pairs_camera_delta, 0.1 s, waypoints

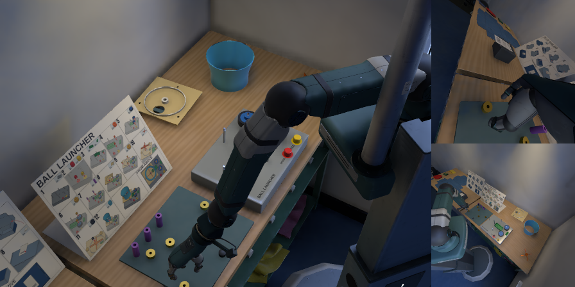R -82 354 1483, 0 67 74, -93 27 -24, 30, tips 15 15 125, 15 78 125, 6 43 75. Base. Camera 2249, 0 -68 -74

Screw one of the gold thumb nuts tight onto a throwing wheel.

position x=-7 y=+22 z=+5 rotation rx=-0.2 ry=-0.5 rz=-0.4 grip=-1 thumb thumb_x=+0 thumb_y=+0 thumb_z=+0 index index_x=+0 index_y=+0 index_z=+0 middle middle_x=+0 middle_y=+0 middle_z=-1 | base forward=+0 left=+0 turn_left=+0.0
